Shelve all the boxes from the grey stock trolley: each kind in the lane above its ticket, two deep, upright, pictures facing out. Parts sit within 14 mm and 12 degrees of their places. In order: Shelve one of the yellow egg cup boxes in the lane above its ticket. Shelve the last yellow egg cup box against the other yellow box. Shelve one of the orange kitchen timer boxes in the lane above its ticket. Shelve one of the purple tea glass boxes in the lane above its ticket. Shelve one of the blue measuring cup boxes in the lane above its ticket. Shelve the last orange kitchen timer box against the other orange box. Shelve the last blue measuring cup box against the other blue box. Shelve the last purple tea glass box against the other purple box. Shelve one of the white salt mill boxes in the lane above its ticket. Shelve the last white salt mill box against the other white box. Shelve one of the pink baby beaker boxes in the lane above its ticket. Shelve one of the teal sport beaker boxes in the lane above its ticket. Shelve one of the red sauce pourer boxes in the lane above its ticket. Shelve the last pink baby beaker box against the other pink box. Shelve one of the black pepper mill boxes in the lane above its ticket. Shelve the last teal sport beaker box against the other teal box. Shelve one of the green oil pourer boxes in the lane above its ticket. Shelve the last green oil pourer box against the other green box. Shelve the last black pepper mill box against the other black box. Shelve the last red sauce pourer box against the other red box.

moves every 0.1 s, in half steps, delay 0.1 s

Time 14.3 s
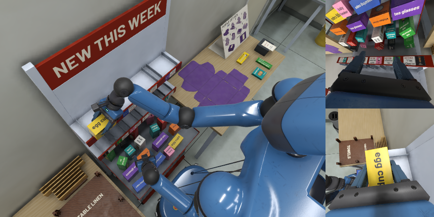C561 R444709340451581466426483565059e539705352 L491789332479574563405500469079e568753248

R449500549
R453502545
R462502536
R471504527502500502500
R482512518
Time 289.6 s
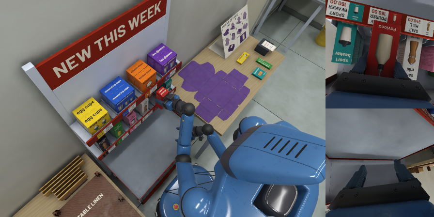C561 R546834382424564509488500401079e640825320 L511773422433545559434500425060e550801328

L462502534
L469506527
L480512518
L489518509
L498522502
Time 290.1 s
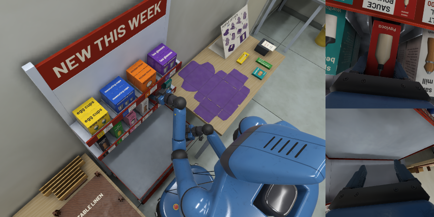C561 R546834382424564509488500401079e640825320 L501775431433545559434500425060e544797332

L502516500
L502512498
L502512498498500500514
L500512500
L500514500498500498500
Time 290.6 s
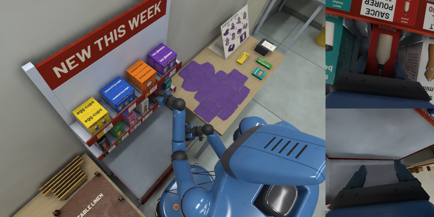C561 R547834382424564509488500401079e640825320 L501779431433544559434500425060e544798331

hold
hold
hold
hold
hold
